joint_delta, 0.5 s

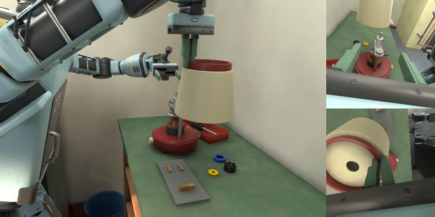R joints 139 29 -99 91 -60 98 -28, 448 -138 332, 0 -1 -100, -100 0 0, 6. L joints 76 54 -55 88 -31 70 -76, 493 189 236, -8 -98 -17, -100 8 -2, 75. Torso joints 489. Base. Camera 221 -726 399, 25 92 -30, 97 -25 3

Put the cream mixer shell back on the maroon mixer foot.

R539317538341561538547494 L498499499498500500498500 T501 B500500500
